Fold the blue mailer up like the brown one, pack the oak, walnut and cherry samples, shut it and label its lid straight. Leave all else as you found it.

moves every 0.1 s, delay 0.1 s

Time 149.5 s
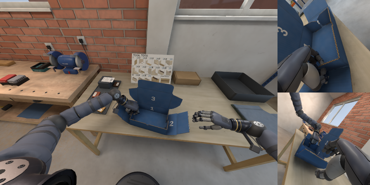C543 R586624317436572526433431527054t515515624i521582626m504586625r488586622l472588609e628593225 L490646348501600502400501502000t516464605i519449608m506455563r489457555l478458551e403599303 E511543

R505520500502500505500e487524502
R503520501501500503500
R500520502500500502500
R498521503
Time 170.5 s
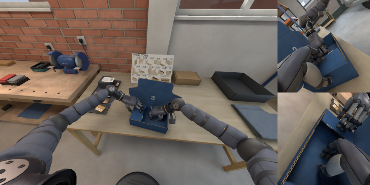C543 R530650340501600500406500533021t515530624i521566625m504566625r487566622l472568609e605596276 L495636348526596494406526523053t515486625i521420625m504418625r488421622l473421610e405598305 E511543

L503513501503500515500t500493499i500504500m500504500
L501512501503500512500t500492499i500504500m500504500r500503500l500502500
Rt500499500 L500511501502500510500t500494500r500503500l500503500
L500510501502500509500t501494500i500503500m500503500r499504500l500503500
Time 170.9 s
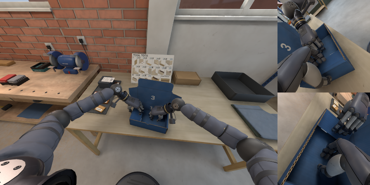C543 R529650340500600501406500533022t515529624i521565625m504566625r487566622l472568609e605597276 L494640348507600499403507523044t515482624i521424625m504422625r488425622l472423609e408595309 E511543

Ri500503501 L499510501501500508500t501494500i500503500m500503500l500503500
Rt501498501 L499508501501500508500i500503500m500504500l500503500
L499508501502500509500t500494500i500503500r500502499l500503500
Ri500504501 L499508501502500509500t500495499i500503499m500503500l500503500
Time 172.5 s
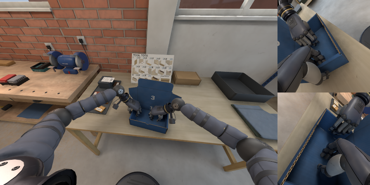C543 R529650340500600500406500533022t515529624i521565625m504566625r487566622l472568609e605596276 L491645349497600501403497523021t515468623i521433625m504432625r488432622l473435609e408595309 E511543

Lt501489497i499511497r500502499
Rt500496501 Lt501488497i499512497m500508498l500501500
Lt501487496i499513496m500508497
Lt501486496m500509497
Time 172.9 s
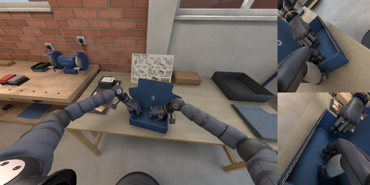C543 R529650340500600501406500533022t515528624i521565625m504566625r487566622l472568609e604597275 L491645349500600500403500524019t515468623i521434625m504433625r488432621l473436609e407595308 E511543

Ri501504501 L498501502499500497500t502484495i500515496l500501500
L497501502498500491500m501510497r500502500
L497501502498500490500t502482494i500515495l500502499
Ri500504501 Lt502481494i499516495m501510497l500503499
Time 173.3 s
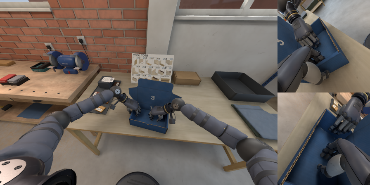C543 R529650340500600501406500533022t515528624i521565625m504566625r487566622l472568609e605597275 L491645349509600499403509524018t515467623i521435626m504434625r488433621l472436610e406597306 E511543

Lt502480493i499517494m500510496r500503500
hold
Lt502479492i499516494m500510496r500502499l501502500
Lt502479492r500503499
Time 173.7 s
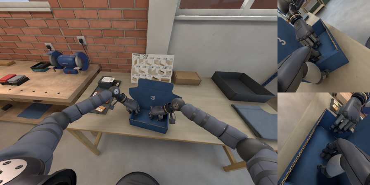C543 R529650340500600500406500533022t515528624i521565625m504566625r487566622l472568609e605597275 L490645349509600498403509524010t515464622i521439624m504438624r488436621l472438609e406597306 E511543

L501500501t502478492i499515495l501502500
Ri500505501 Lt502478491m500507497l500502500
L503500500499500499500t503478490i500513495m500506498r500501500
Lt503476489i499514494r500501500
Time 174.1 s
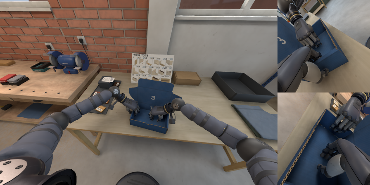C543 R529650340500600500406500533023t515528624i521565625m504566625r487566622l472568609e605597275 L490645349510600498403510523004t515461622i521443624m504442623r488438620l473439609e406597306 E511543

L504500500500500502500t503475489i499515494m500507498l500502500
L504501500501500506500t503474488r500501500
Rt499497501i500506501 L504502500502500509500t504473487i500516493m501508497r500502500e504492508
L503502500502500509500t504472486i500517492l500503499
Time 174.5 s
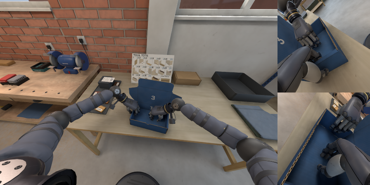C543 R530650340500600501406500533023t515528624i521565625m504566625r487566622l472568609e605597276 L490645349502600500403502523004t515462622i520443624m504442624r488440620l473440609e407595308 E511543

L503505501502500510500t504471486m501508496r500502500
L503507500503500512500
L502509500502500510500
L501511500i498515493r500502500
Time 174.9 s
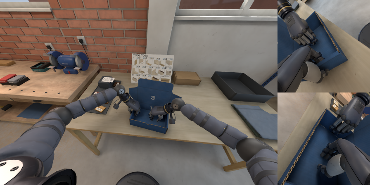C543 R529650340500600501406500533022t515529624i521566625m504566625r487566622l472568609e605597276 L490646350488599504404487523003t515462623i521444623m505443623r488441620l473442608e410593311 E511543

Rt500495501 L500512500
Ri501504501 Lt503474488i499512495m500506498
Ri501503501 Lt501489496i501506498m500502499r500500499
Lt501500500i502500500m500499500r500499500l500499500
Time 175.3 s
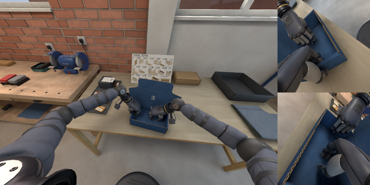C543 R529650341500600501406500533023t514529624i521567625m504566625r487566622l472568609e605597276 L490646350487599504404487523004t515463623i520444623m504443623r488442620l473443608e410593312 E511543

Lt501502500i501498500m500498500r500497500l500498500
Lt501502500i501496501m500496501r500496500l500496500
Rt500495501i500503501 Lt501503499i501496500m500496500r500495500l500495500
Ri500502501 Lt500506501i501493501m500494501r500496501l500492500
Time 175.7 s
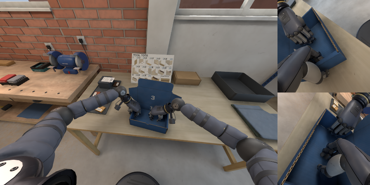C543 R529650340500600500406500533023t515528624i522566626m504566625r487566622l472568609e605597275 L490649349486599503404486523011t515466623i521441624m504440623r488438620l473439608e410594311 E511543

Lt500506501i500492501m500494501r500496501l500493501
Li500495502m500496502r500497501
Ri499503501 Lt500503501
Rt500496501 Ll500499500
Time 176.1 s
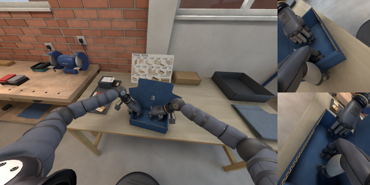C543 R529650340500600501406500533023t515528625i521565626m504566625r487566622l472568609e605597276 L490649349486599503404486523023t515473624i521434626m504434625r488434621l473432609e410594311 E511543

hold
Ri500503500
L501500502t500499500l500501500
L500492503499500497500
L500481504498500492500
Rt500496501 L499474504498500491500
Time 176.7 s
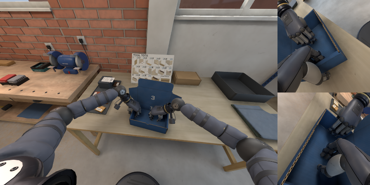C543 R529650340500600500406500533024t515528625i521567626m504566625r487566622l472568609e605597276 L490644350492600502403492523023t515472624i521434626m504434625r488434621l473432609e409593310 E511543

Ri500501500 L499474504498500492500
L500474503499500495500
L500474502499500498500
L495482503
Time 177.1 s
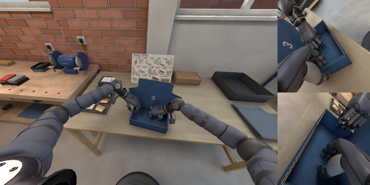C543 R529650340501600500406500533024t515528625i521567625m504566625r487566622l472568609e605596276 L490633350500600500403500523023t515472624i521434626m504434625r488434621l473432609e406590310 E511543

Ri500500501 L490493504
Rt500496500 L491504503
Ri500499500 L496510502
R502508499t500497500 L500513501
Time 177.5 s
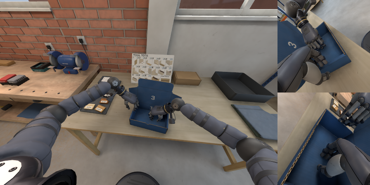C543 R529650340500600501406500533024t515527624i521565626m504566625r487566622l472568609e605597276 L487632351500600500403500524023t515472624i521434626m505434624r488434621l473432609e405590310 E511543

L499517501i499501499m499500501
Rt500498501 L498517502
Rt501500500i500498500m500499500 L497516502m499498504
Rt501505499i500496499m500498499 L496508503
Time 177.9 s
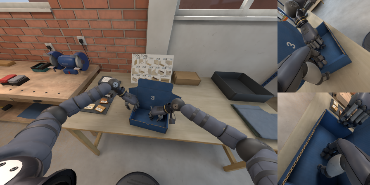C543 R529650341500600501406499533023t514528624i521567626m504566625r487566622l472568609e604597276 L488634352502600501403502524020t515472624i521435625m504438621r488434621l473432609e405591310 E511543

R501507500t501508498i500494499m500497499 L495498503
R502496501499499500500t501507499 L496490503m499495506
R504481502499497499500i500495499 L497484503t500503500i501496501m500493504r500497500l499496500e496490503
R502461502t500494502i500502501m500502501 L489485503500493500500t500512500i501488501m500486501r500489500l499488500e487489497
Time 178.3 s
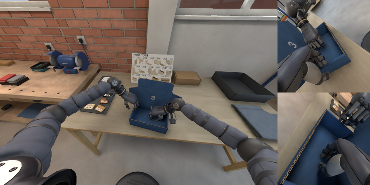C543 R530646340500600500405500531013t516535623i521561625m504563624r487566622l472568609e605595275 L487629351500600500403500523024t515472624i521434625m503432628r488433621l473432609e404588309 E511543

R501450500500499500500t499492502i500506501m500504501r500502500l500502500 L477493504500486500500t500519500i500481500m501486498r500485501l500483500
R503446498t500484501i500514501m500512501r500510500l500510500 L469499505500482500500m500487497r500487500
R509448498500501500500t500480500i500520500m500516500r500514500l499517500 L468500506500481500500r500490500
R522457495500503500500t500475500i500525500m500522501r500520501l500520500 L469500507500481500500i500497500m500496499l500496500
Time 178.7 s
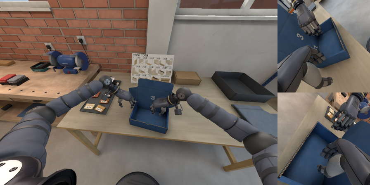C543 R532625340500600500405500531039t515520625i521574626m504574625r487574622l472577609e610586278 L475627354500600500400500500059t515490624i521416625m504416625r488418622l473415609e394585303 E511543

R536468492500504500500t500479500i500520500m500519500r500517501l501516498 L470500507500481500500
R545475490500505500500m500514500r500515500e529482476 L470500506500481500500
R548479489499506500500r500509499l500505498 L470500506500481500500
R549482489499506500500l499506498 L469501507500481500500
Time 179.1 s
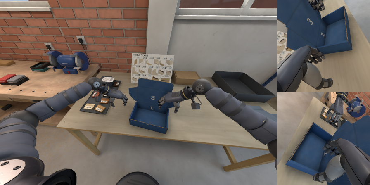C543 R549612336500600500407500538079t515500625i521594626m504593626r487593622l474590609e620579268 L462627357500600500404500471061t515491624i521415625m504415625r488415622l473412609e384581295 E511543

R548482489500506500500 L469501507500481500500
R549482489500506500500 L469501507500481501500
R549482489499506500500 L469499507500481500500
R549482489499506500500 L469500506500481500500
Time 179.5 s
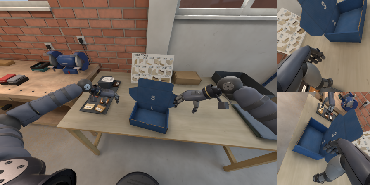C543 R570604331500600500411499546080t515499625i521594626m504594626r487595622l472596607e630573255 L448627360500600500416500445061t515491624i521415625m504415625r488415622l473412609e377576287 E511543

R547483489500505499500 L469501507500481500500
R532489493500504499500 L469501507500481500500
R512496497 L469500507500481500500
L469502507500481501500
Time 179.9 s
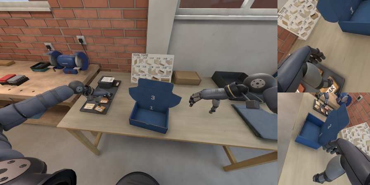C543 R584599328500600500414500551080t515499625i521594626m504594626r487595622l472596607e633570247 L435627363501600500435500424061t515491624i521415625m504415625r488415622l473412609e372571281 E511543

R499500501 L469504507500481501500
L472513506500483500500
L478522505500486500500
L487520502500492500500
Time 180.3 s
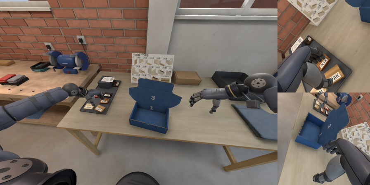C543 R584599328500600500414500551080t515499625i521594626m504594626r487595622l472596607e633570247 L423633365500600500456500410061t515491624i521415625m504415625r488415622l473412609e370569278 E511543

L495509501
hold
hold
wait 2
R500500499
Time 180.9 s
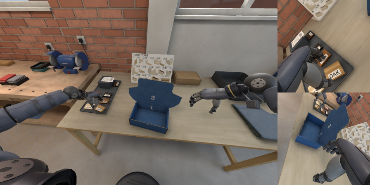C543 R584599327500600500414500551080t515499625i521594626m504594626r487595622l472596607e633570247 L422635366500600500458500409061t515491624i521415625m504415625r488415622l473412609e370569278 E511543

L500499499
hold
L500499499
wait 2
L500517500500499500500t500497500i500501500r500502500l500502500
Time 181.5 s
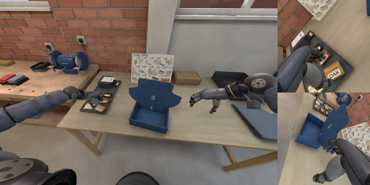C543 R584599327500600500414500551080t515499625i521594626m504594626r487595622l472596607e633570246 L422634365500600500458500409061t515491624i521415625m504415625r488415622l473412609e370569277 E511543

L500531500t500492500i500504500m500502500e504509505
L501530499t500496500i500501500m500501500
R500499500 L500519501t500493500i500504500m500503500
L500515500t500503500i500499500m500501500
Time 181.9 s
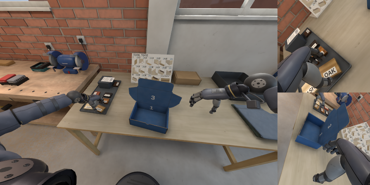C543 R584599327500600500414500551080t515499625i521594626m504594626r487595622l472596607e633570246 L422645365500600500459500409054t515486624i521417625m504416625r488416622l473415609e371573279 E511543

L500513499
L500508499i500499500
hold
Lt500504500
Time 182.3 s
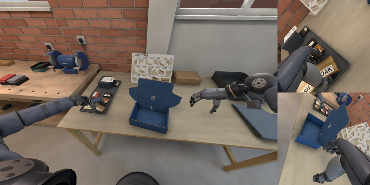C543 R584599327500600500414500551080t515499625i521594626m504594626r487595622l472596607e633570246 L422649365500600500459500409053t515486624i521417625m504417625r488416622l473415609e372574279 E511543

Lt500497500i500504500m500504500r500504500l500503500
Lt500496500i500505500m500505500r500505500l500510500
Li500505500m500505500r500505500
Lt501499500i500501500m500501500r500505500l500504500
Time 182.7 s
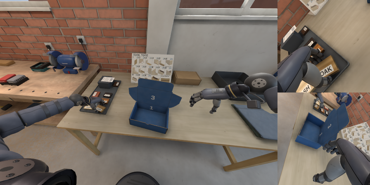C543 R584599327500600500414500551080t515499625i521594626m504594626r487595622l472596607e633570246 L422649365500600500459500409049t515484624i521420625m504420625r488420622l473423610e372574279 E511543

Lt501492499i500504500m500501500r500501500
Lt501485497i500507499m500503499r500502500
Lt501482497i500508499
Lt501482497i500510499m500505499l500501500
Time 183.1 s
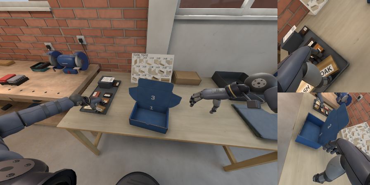C543 R584599327500600500414500551080t515499625i521594626m504594626r487595622l472596607e633570246 L422649365500600500459500409047t515483624i521420625m504420625r488421622l473423610e372574279 E511543

Lm500506499
hold
Lt500483497
L500499500
L500493500
L500484501
L502468500
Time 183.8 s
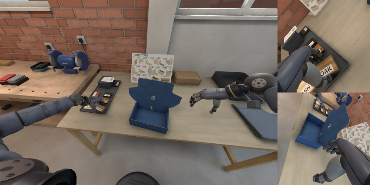C543 R584599327500600500414500551080t515499625i521594626m504594626r487595622l472596607e633570246 L422646365500600500459500409047t515483624i521421625m504421625r488421622l473423610e371573279 E511543

L507456499
L522460495500498500500
L537472492500497500500
L547483491500497500500
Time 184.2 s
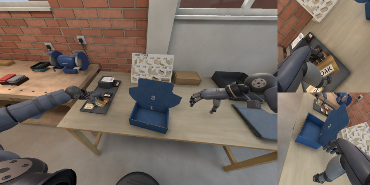C543 R584599327500600500414500551080t515499625i521594626m504594626r487595622l472596607e633570247 L431630363500600500461500408047t515483624i521421625m504421625r488421622l473423610e371570280 E511543

L551489491500497500500
L552493490500497500500
L552494489500497500500
L551494489500497500500
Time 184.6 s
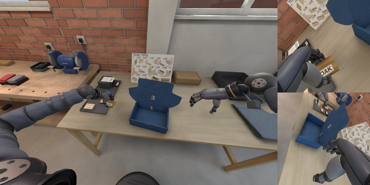C543 R584599327500600500414500551080t515499625i521594626m504594626r487595622l472596607e633570246 L453627359500600500465500406047t515483624i521421625m504421625r488421622l473423610e379580288 E511543

L551494490500497500500e530521528
L552493490500497500500
L552494489500497500500
L552495488
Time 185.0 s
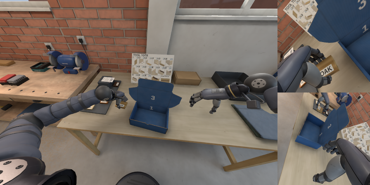C543 R584599327500600500414500551080t515499625i521594626m504594626r487595622l472596607e633570246 L475624354500600500470500405047t515483624i521421625m504421625r488421622l473423610e393589300 E511543

L551495489500498500500t499483497r500503499
L551497488
L551498487500499500500e548511521
L551499486e548508519
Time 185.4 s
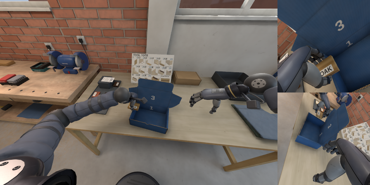C543 R584599327500600500414500551080t515499625i521594626m504594626r487595622l472596607e633570246 L497623349500600500472500404047t515483624i521421625m504421625r487421621l473423610e413596310 E511543

L551499486e549506516
L551500485
L549502485
L544511487
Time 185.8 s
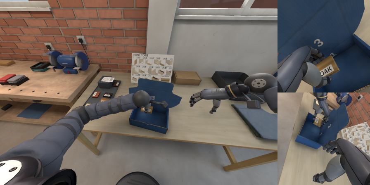C543 R584599327500600500414500551080t515499625i521594626m504594626r487595622l472596607e633570246 L519623343500600500472500404047t514483624i521421625m504421625r487421621l473423610e434599315 E511543

L536518490
L520514494
hold
hold
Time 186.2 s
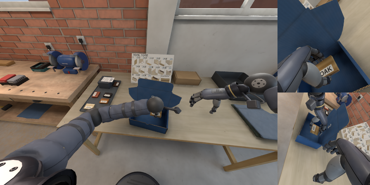C543 R583599327500600500414500551080t515499625i521594626m504594626r487595622l472596607e633570246 L528628340500600500472500404047t514483624i521421625m504421625r487421621l473423610e443601315 E511543

hold
L500500500
hold
L500506500
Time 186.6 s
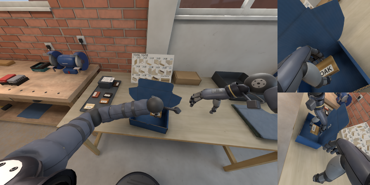C543 R584599327500600500414500551080t515499625i521594626m504594626r487595622l472596607e633570246 L528628340500600500472500404047t514483624i521421625m504421625r487421621l473423610e443601314 E511543

L499515500
L499524500500499500500e496506495
L500528500
L500529500
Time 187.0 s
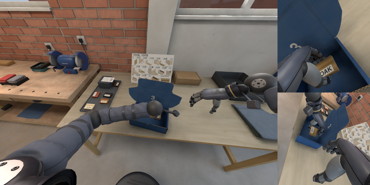C543 R584599327500600500414500551080t515499625i521594626m504594626r487595622l472596607e633570246 L529637340500600500473500404047t514483624i521421625m504421625r487421621l473423610e442604312 E511543

L500530499
L500525500
L499515500
L500507500
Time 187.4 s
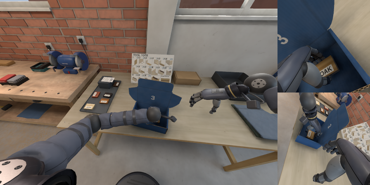C543 R584599327500600500414500551080t515499625i521594626m504594626r487595622l472596607e633570246 L528647340500600500473500404047t514483624i521421625m504421625r487421621l473423610e441608309 E511543

L500505500
L500504500t500491499i500505500m500503500r500501500
Lt501500500i500501500m500501500r500501500
Lt500501500i500498500m500498500r500498500l500498500
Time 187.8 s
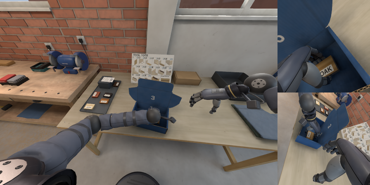C543 R584599327500600500414500551080t515499625i521594626m504594626r487595622l472596607e633570246 L528649340500600500473500404048t515484624i521420626m504420625r487420621l473423610e441609309 E511543

Lt500502500i500497500m500497500r500497500l500497500
Lt499503500i500496500m500496500r500495500l500495500
Lt500506500i500496500m500495500r500496500l500495500
Li500498500m500498500l500495500
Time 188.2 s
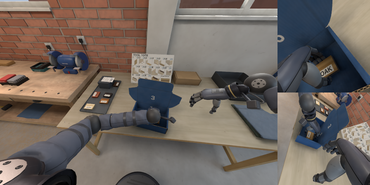C543 R584599327500600500414500551080t515499625i521594626m504594626r487595622l472596607e633570246 L528649340500600500473500404056t514487624i521416626m504416625r487416621l473419610e441609309 E511543

Ll500495500
hold
hold
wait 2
L500488499
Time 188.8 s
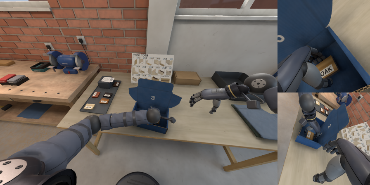C543 R584599327500600500414500551080t515499625i521594626m504594626r487595622l472596607e633570246 L528649340500600500473500404060t515491624i521416626m504415625r487415621l473413610e441609309 E511543

L500476499
L500471500e502488510
L500471500
L500471500
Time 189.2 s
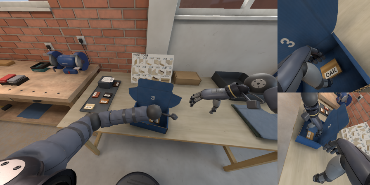C543 R584599327500600500414500551080t515499625i521594626m504594626r487595622l472596607e633570246 L528638340500600501473501404060t515491624i521416626m504416625r487415621l473413610e441605312 E511543

L497473501t500504500i500496500m500496500r500496500l500496499
L479479506t500512500i500488500m500488500r500487500l499489496
L458486512t500512500r500488500
L448490514e451490498
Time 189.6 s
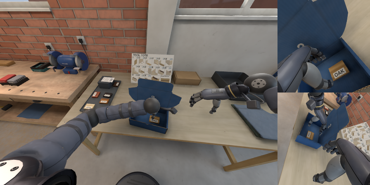C543 R583600327500600500414500551080t515499625i521594626m504594626r487595622l472596607e633570246 L519629343500600501473501404079t515500624i521406626m504406625r487405622l472405607e434601314 E511543

L447491514l500498499
L448490515l500499500
L449491515
L449492515500500501500
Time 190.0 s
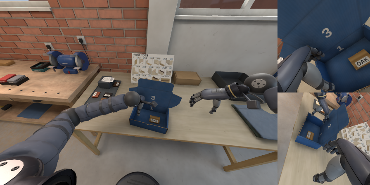C543 R584599327500600500414500551080t515499625i521594626m504594626r487595622l472596607e633570246 L497625349500600501473501404084t515503624i521404626m504404625r487403621l472402606e413596310 E511543

L449494516500499502500
L449496519500499502500e461481485
L451497521500499503500e465480485
L453498525500498503500e471482486
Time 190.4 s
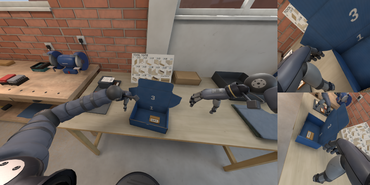C543 R584599327500600500414500551080t515499625i521594626m504594626r487595622l472596607e633570246 L476623357497600501474500403084t515503624i521404626m504404625r487403621l472402606e396589304 E511543

L456498529501498504500
L460498535501498505500
L466497540501497505500
L472497545501497505500
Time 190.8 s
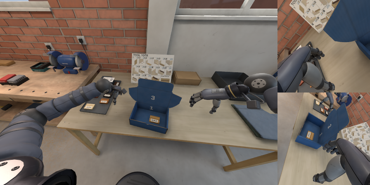C543 R584599327500600500414500551080t515499625i521594626m504594626r487595622l472596607e633570246 L458622372491600501477499403084t515503624i521404626m504404625r487403621l472402606e391584302 E511543

L477496548502497505500
L479496549502497505500
L480496549502497506500
L480497549502497506500
